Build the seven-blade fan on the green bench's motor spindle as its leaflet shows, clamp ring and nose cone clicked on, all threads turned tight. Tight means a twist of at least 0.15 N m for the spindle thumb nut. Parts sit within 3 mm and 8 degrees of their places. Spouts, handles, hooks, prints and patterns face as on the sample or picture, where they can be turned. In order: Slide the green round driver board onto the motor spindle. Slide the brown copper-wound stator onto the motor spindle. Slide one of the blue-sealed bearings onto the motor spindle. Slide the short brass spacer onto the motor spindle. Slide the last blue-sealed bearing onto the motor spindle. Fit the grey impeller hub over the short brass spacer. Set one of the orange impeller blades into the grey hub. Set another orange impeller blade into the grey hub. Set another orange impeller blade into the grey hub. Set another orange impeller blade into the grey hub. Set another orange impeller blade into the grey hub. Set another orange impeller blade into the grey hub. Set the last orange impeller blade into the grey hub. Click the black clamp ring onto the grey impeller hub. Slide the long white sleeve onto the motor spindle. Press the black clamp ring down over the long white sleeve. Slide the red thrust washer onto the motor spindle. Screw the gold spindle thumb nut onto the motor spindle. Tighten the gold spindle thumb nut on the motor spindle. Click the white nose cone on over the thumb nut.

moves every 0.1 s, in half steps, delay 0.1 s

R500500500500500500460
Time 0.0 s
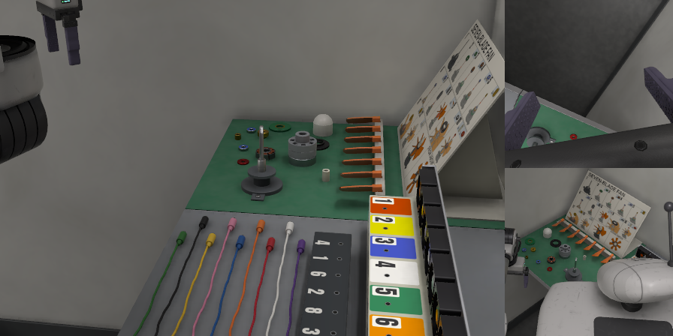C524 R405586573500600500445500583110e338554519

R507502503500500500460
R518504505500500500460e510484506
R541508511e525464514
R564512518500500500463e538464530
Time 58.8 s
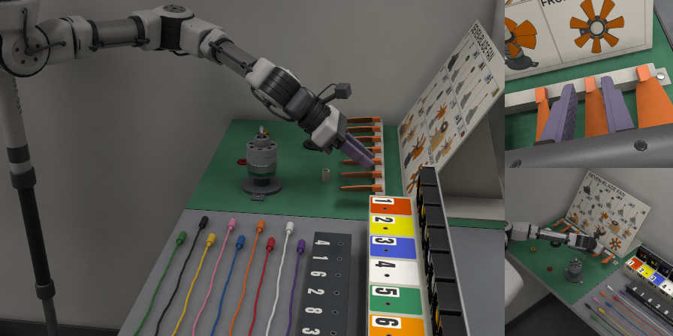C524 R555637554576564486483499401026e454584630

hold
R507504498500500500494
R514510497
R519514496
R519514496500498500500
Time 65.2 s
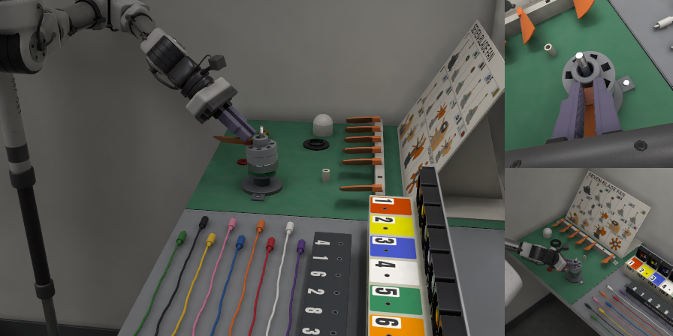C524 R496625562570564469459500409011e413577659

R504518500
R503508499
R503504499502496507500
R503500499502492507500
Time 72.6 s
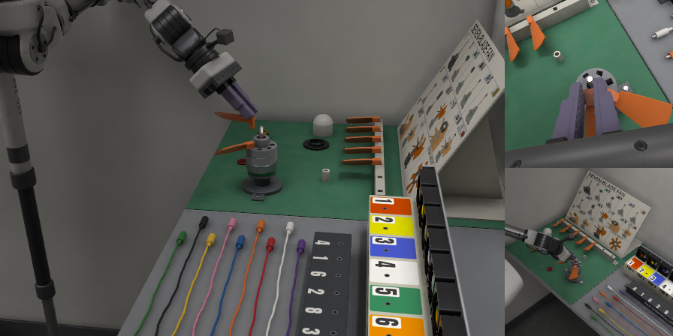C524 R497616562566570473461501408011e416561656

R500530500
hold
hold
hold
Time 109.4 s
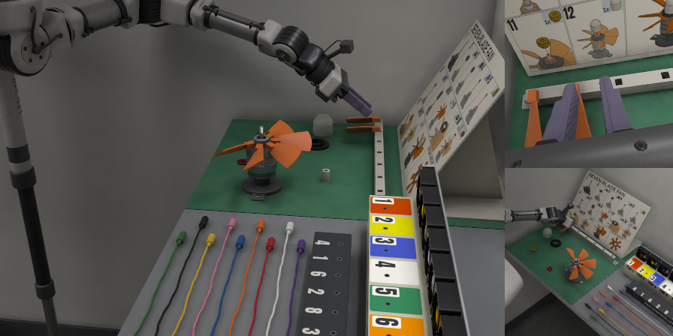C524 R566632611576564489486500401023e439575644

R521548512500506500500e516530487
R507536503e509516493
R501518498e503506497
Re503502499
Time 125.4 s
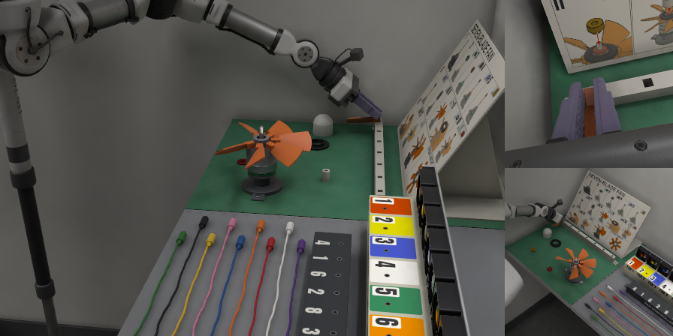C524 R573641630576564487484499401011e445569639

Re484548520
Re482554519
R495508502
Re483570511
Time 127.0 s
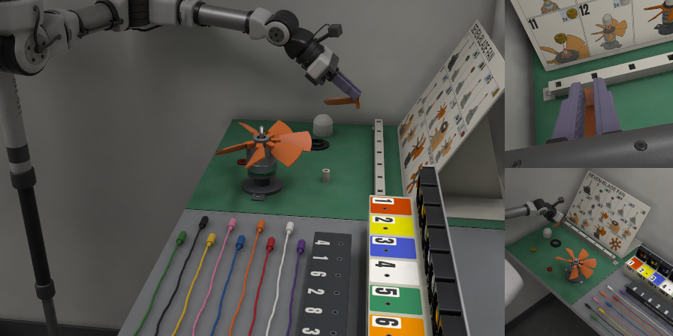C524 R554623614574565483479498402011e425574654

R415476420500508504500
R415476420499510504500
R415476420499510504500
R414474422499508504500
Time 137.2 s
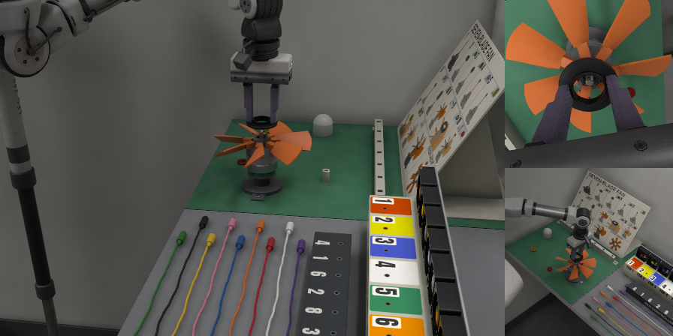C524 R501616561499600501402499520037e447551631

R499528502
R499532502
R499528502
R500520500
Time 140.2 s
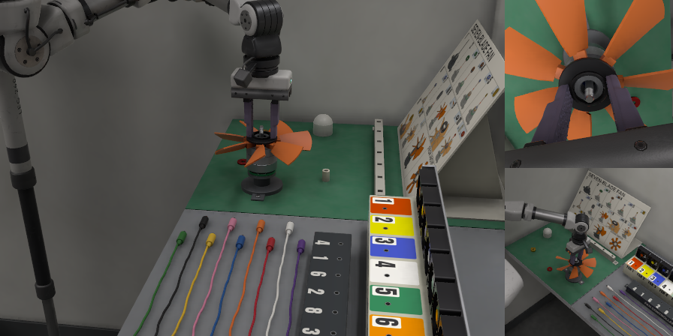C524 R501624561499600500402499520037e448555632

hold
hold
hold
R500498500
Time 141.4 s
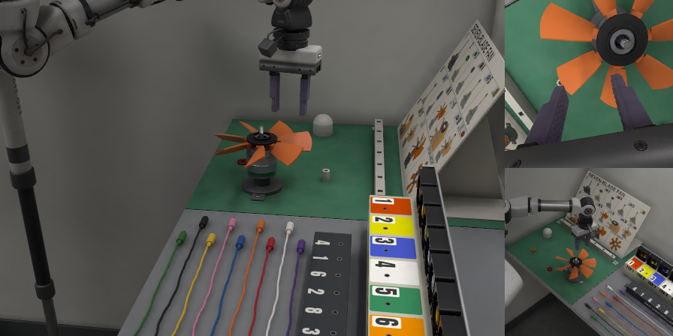C524 R521613564496600495408498540033e454557624

R584542515496524500500
R558556510496522500500
R530568505497518501500
R514574503497518501500
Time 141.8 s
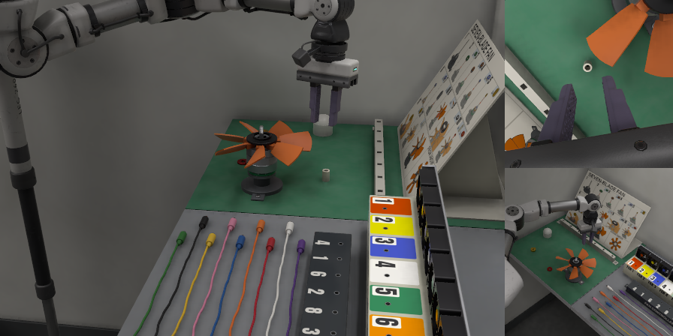C524 R534624566493600493416498554029e461565617

R504574501497518501500
R500574500497518501500
R498574499497516501500
R498570499497514501500
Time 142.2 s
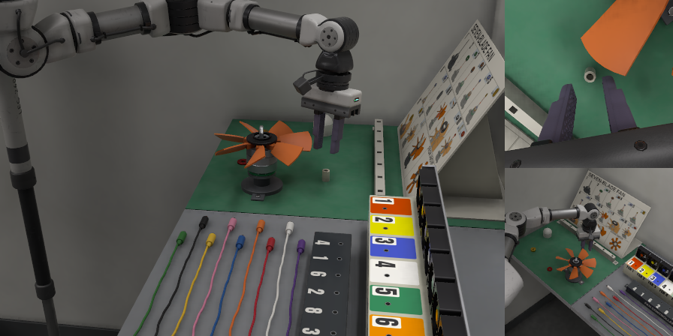C524 R534639566491599492423499564029e462574616

R500556500
R500538500
R500518500
hold
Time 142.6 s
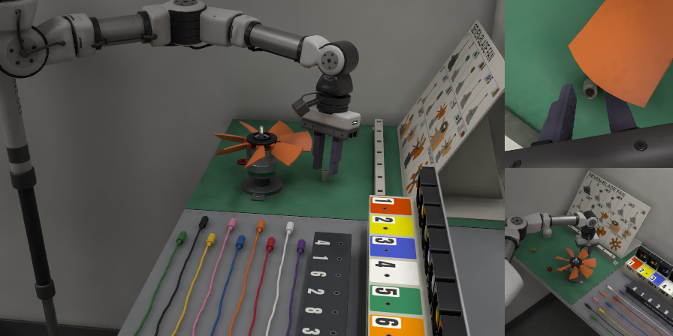C524 R534647566491599491426499567029e462578616

hold
hold
R500500500500500500471
hold
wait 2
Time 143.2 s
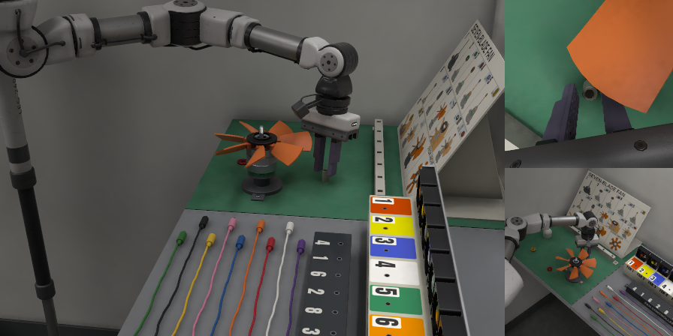C524 R534647566491599491426499567015e462578616

hold
hold
R500494500
R502484501
R502464501
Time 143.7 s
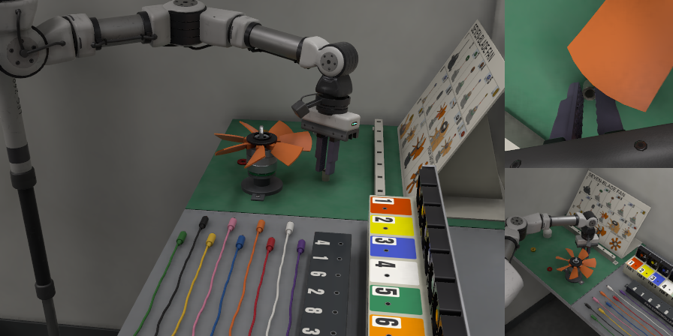C524 R534646566491599491426499567014e462578616

R500440500
R498418499
R494404498500498500500
R482400495500492500500
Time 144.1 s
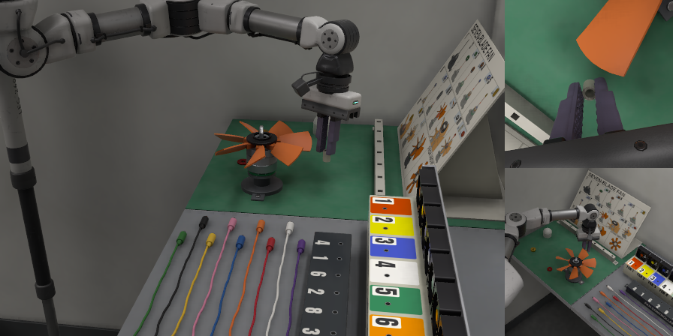C524 R534631566491599491425499566014e461570617

R466404493500486500500
R446416490498480499500
R428430487498474499500
R414444484499468502500
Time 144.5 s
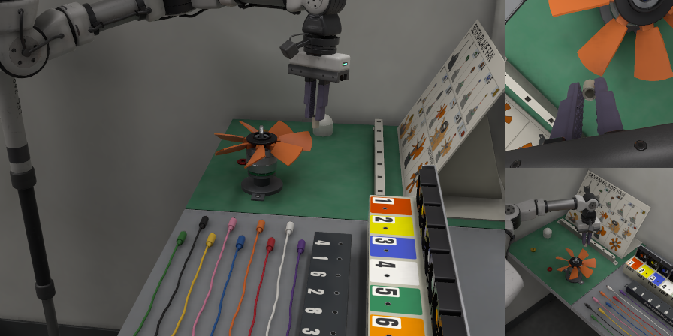C524 R524614564494599490417500556014e456560623

R408456482499466502500e452454546
R411468481497466501500
R417476483498468499500
R436492488500476500500
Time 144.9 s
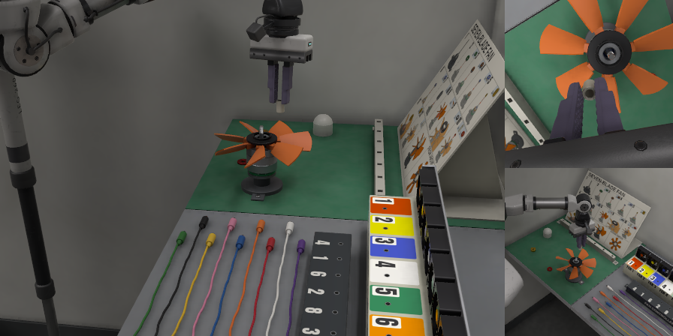C524 R506606561497599488406501535014e446552632

R462508492500486500500
R487516495499494502500
R498512499
R500504500
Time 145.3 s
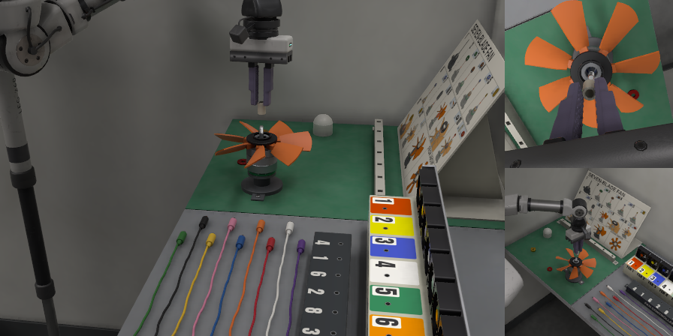C524 R501608560497599488404500529014e444551634

hold
hold
R500508500
R500516500
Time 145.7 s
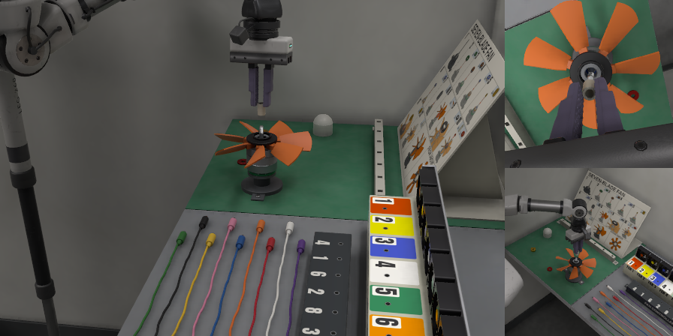C524 R501608560497599488404500529014e444551634

R500524500501500503500
R500526500
R500524500501500503500
R500520500
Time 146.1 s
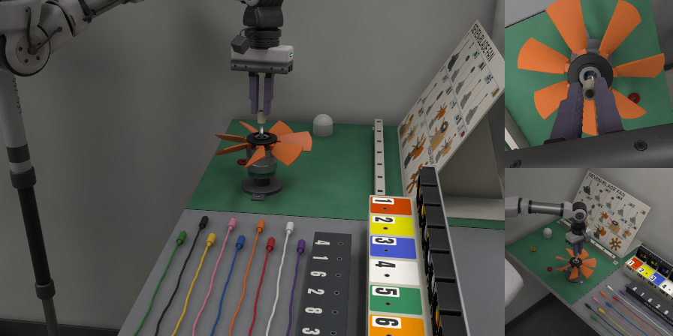C524 R501613560495599489404499529014e445554634

R500514500
R500512500
R500508500
hold
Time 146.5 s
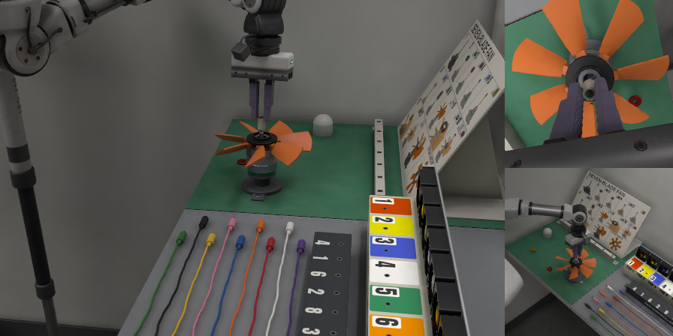C524 R501615560495599489404499529014e445555634

hold
hold
R500510500
R500520500
R500528500
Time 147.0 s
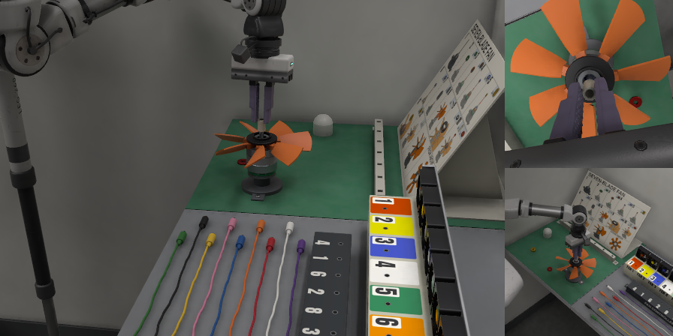C524 R501617560495599489404499529014e446556634

R500530500
R500528500
R500520500
R500510500
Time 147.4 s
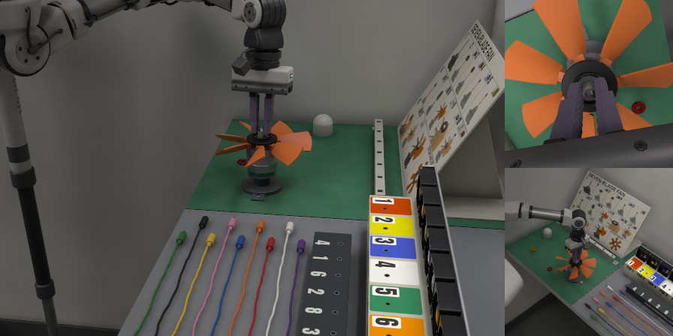C524 R501623559495599489404498529014e446558635

hold
hold
R500502500502500501510
hold
hold
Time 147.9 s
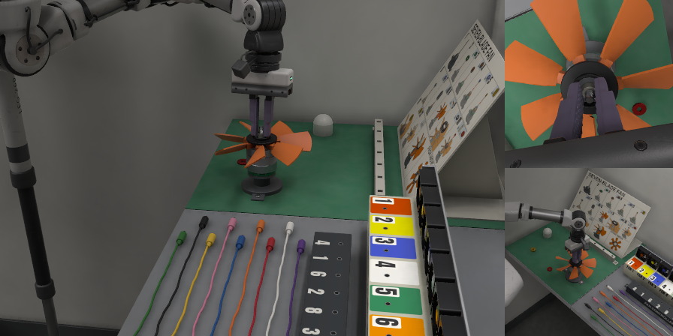C524 R501623559495599489404498529014e446558634

hold
hold
hold
R500494500
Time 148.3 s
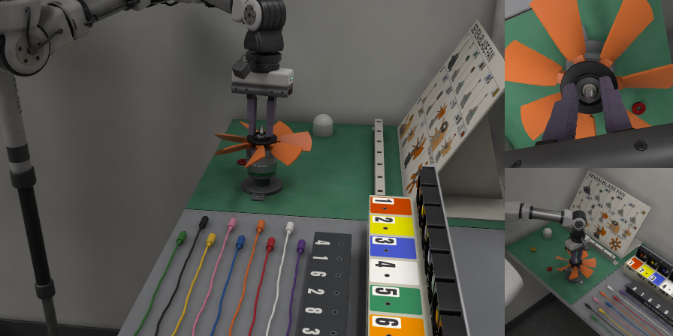C524 R501623560495599490404498529024e446558634

R500482500
R498462512498496499500
R490442532498486499500
R481450559500478500516
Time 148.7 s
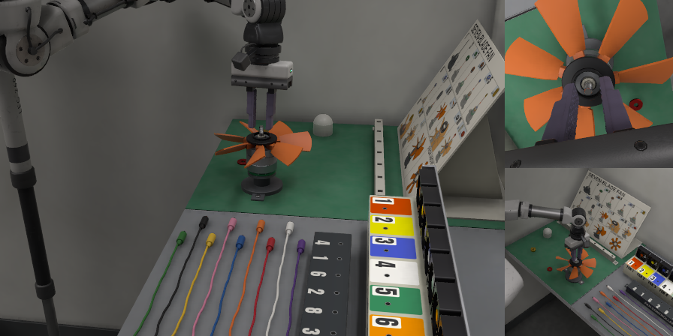C524 R500616562496599489403499525024e443555636

R474482584500474500500
R470520600500472500500
R469540604500470500500
R473552586499474502500
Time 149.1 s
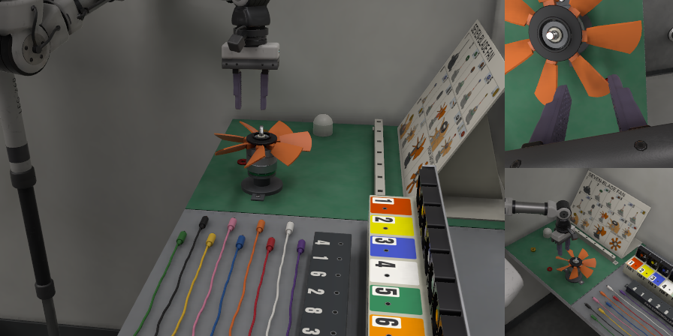C524 R494617581498599488400499506040e429554648

R481558559499478502500
R489566534500480500500
R494570515500482500500
R498572506500482500500
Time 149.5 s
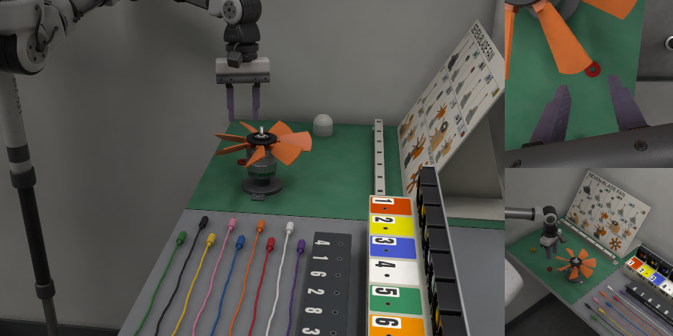C524 R492630589500599487400499491040e423560653

R500572500500482500500
R500572500501482498500
R500572500501486498500
R500564500500490500500
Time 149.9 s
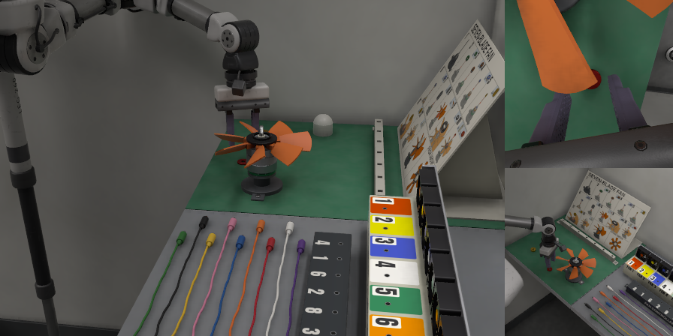C524 R491644589502599488402499479040e424566653

R500548500
R500528500
hold
hold
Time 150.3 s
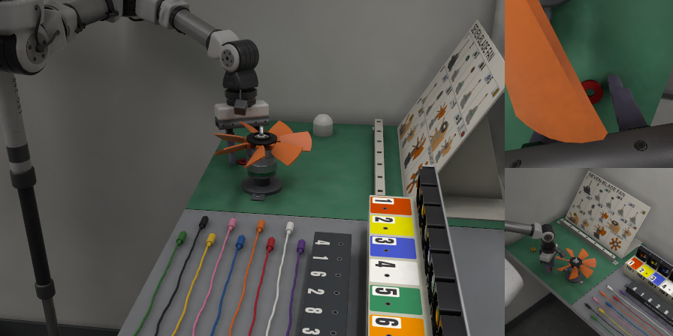C524 R491651589501599487403499477040e425570653

hold
R500500500500500500460
hold
hold
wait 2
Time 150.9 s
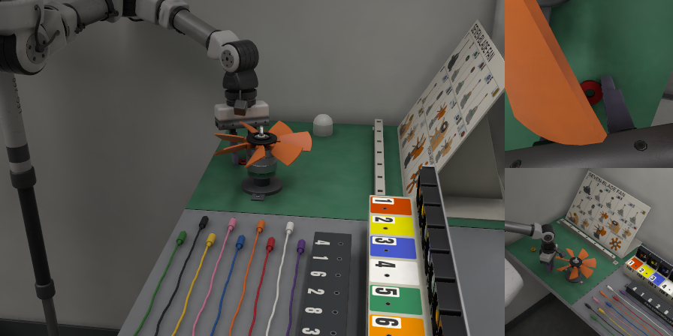C524 R491651589501599487403499477025e425570653

hold
R500494500
R500482500
R500460500500496500500
R500434500500488500500
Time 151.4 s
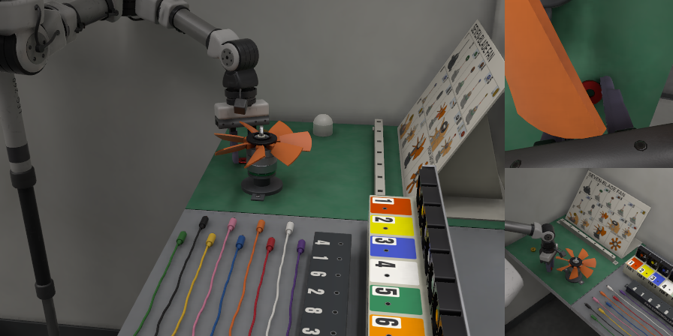C524 R491649589502599487403499477025e424568653

R501412503500480500500
R500398500500476500500
R503394493500474500500
R506394479500474500500
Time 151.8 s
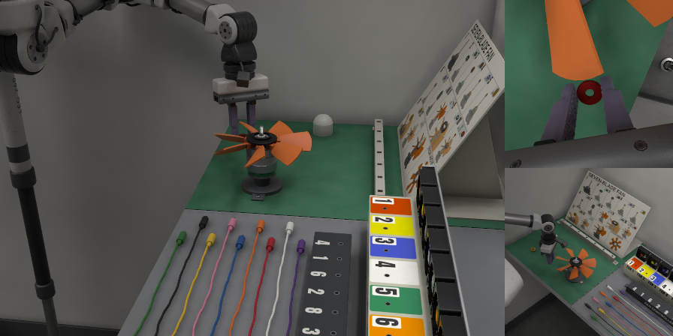C524 R491631589504599488407499464025e421557653

R513406460500474500500
R523424436499474502500e542478469
R530446415499474502500e563492460
R535466404500474500500e573494449
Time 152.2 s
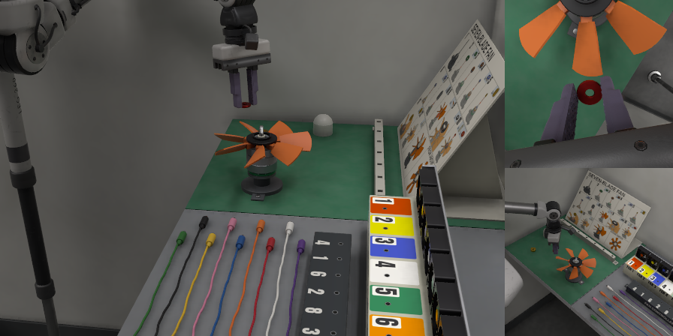C524 R495613580505599489415498447025e428550646

R532486405501476498500e573508451
R528508416500476500500e566522457
R520526441500482500500
R512532470500490500500
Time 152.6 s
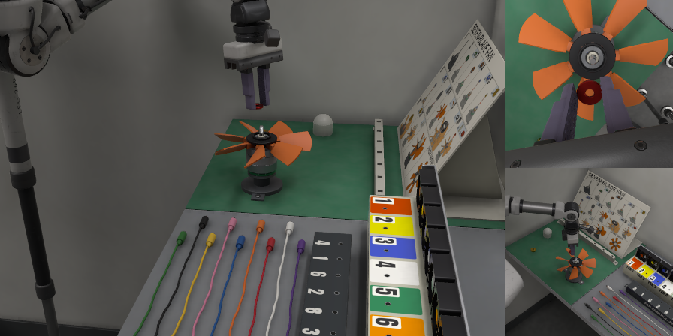C524 R501612562506599491426498433025e442552637

R504524491
R500512500
hold
hold
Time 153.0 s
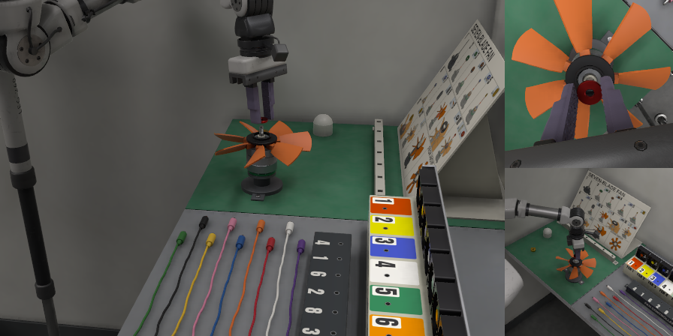C524 R502616560507599491427499431025e443553636

R500506500
R500512500498500499500
R500516500
R500516500
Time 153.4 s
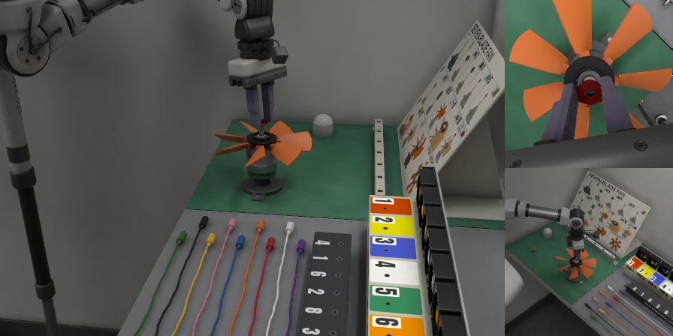C524 R502618560507599490427498431025e443555637

R500518500
R500520500
R500520500
R500518500
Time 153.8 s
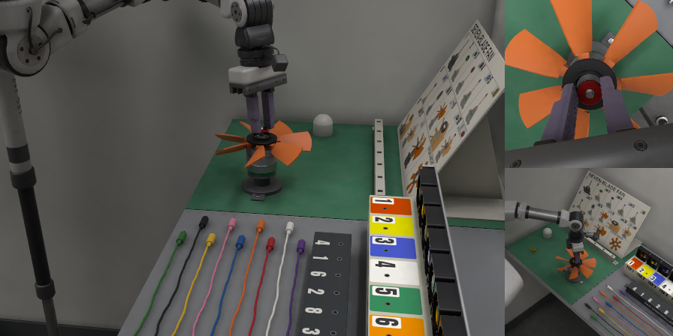C524 R502621560507599490427498431025e443556637

R500512500
hold
hold
hold
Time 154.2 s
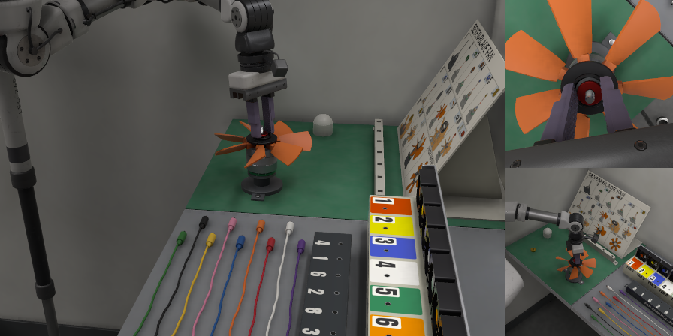C524 R502623560507599490427498431025e443557637

R499500502500500500510
hold
hold
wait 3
R500494500
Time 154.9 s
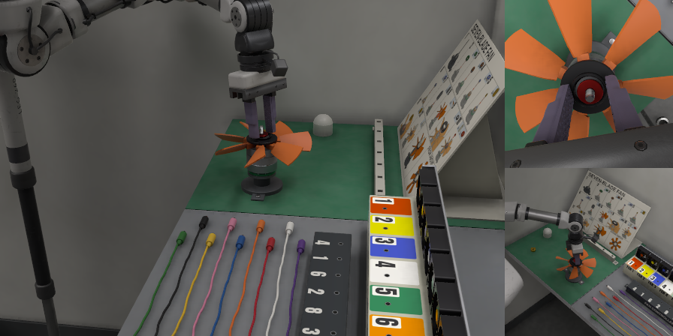C524 R502623560507599490427498431035e443557637

R500480500
R501462513502492501500
R502442535501480503500
R502452563503470503505
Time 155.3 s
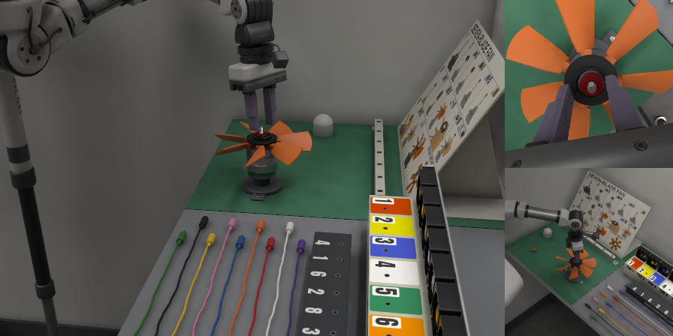C524 R502616563507599491432498427035e441553638

R500486588503464503500
R501522603503460503500
R501538610502458505500
R501544610502458505500
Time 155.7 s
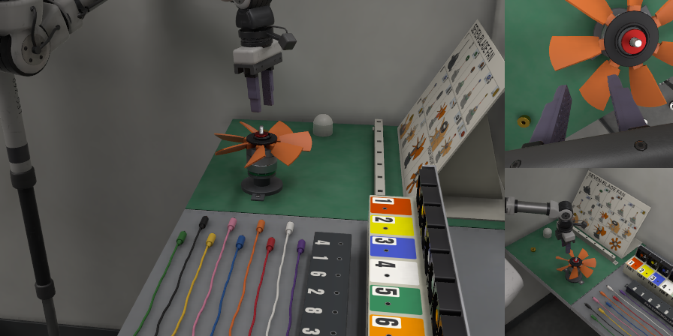C524 R502617582506600495454498411040e432552645

R501544608502460505500
R501544608502460505500
R501542608502460505500
R502546606502460505500
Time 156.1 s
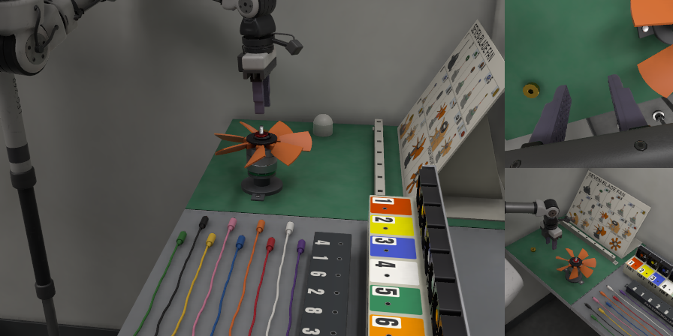C524 R502626604504600497481498402040e424555651

R501550603502460505500
R501554592502462505500
R500558573501466503500
R500564551501472503500
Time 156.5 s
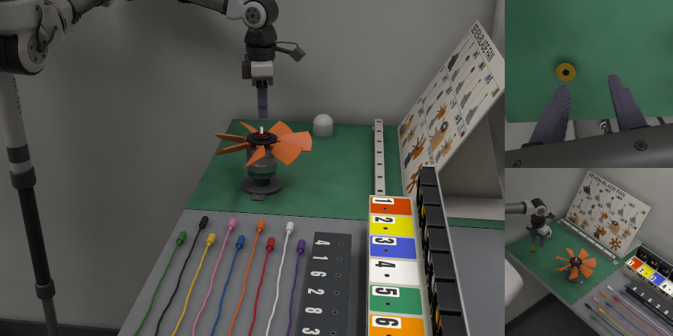C524 R503637622501600499507499400040e420560654

R500568532501478503500
R502562516501484503500
R500548506
R499528502
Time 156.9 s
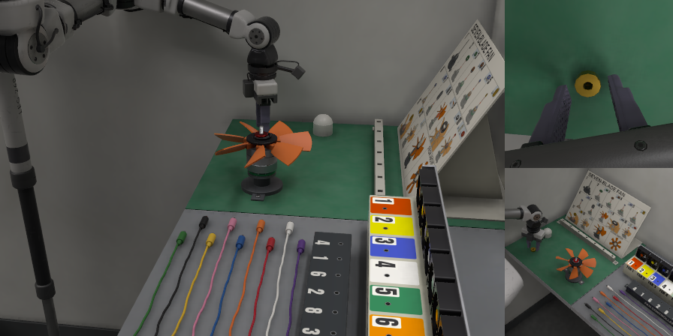C524 R503649627499600499519499402040e421566655

hold
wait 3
R500500500500500500460
hold
hold
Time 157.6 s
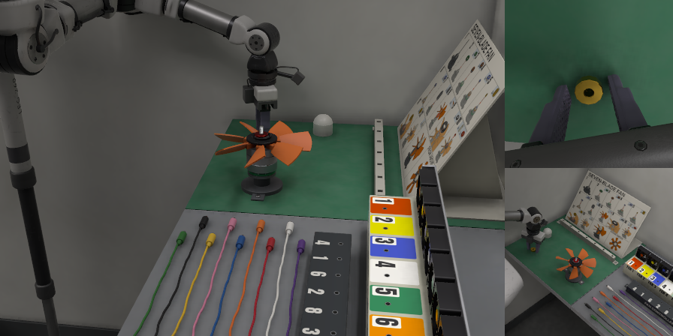C524 R503651627499600499519500402040e421567655

hold
hold
hold
R500498500
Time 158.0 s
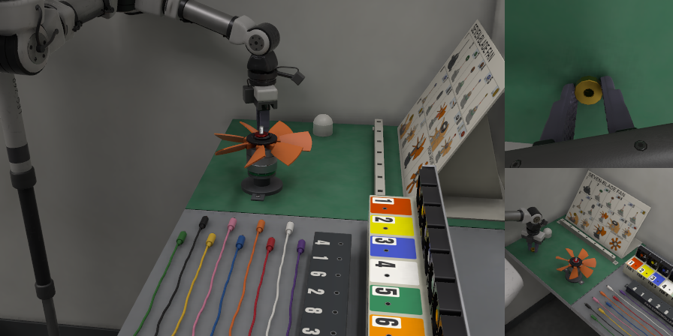C524 R503651627499600499519500402026e421567655

R501488498
R499476491500496500500
R498462471500488500500
R499452448500478500500
